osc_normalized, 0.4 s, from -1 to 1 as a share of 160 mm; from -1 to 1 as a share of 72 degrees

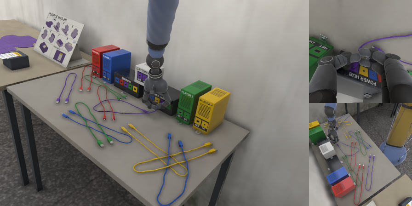R 538 -857 44, 16 -15 -98, 32 94 -9, 0, tips 0 -10 159, 15 4 160, -15 8 161. Base. Camera -518 -732 673, 86 -9 -50, -4 -99 11

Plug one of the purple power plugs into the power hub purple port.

[0.028, -0.029, 0.001, -0.023, -0.020, 0.002, 1.00, 0.000, 0.015, -0.008, 0.000, -0.012, -0.005, 0.000, -0.008, -0.005, 0.000, 0.000, 0.000]
